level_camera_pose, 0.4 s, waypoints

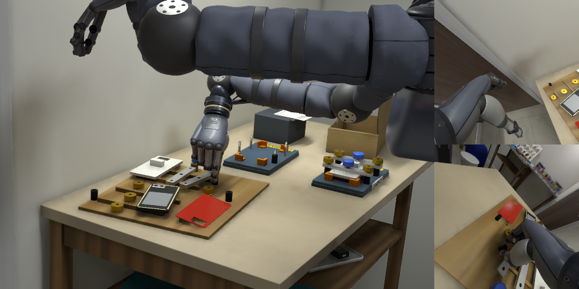R 27 545 1554, 0 100 0, -21 0 -98, 3, tips 14 33 124, 17 56 126, 6 44 66, -10 40 59, -21 39 53. L -164 221 1255, 0 100 0, 95 0 -30, 96, tips 15 12 123, 21 -106 124, 4 -106 125, -13 -107 122, -28 -104 102. Base. Camera 578, 2 29 96, 100 -6 0
R507636638500600500479500402003t500500500i500500500m500500500r500500500l500500500 L459555564500600500595500470096t500500500i500500500m500500500r500500500l500500500 B500500500

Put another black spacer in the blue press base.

R513621647500600500463500407000t504512497i501488496m500501497r500502497l500501498
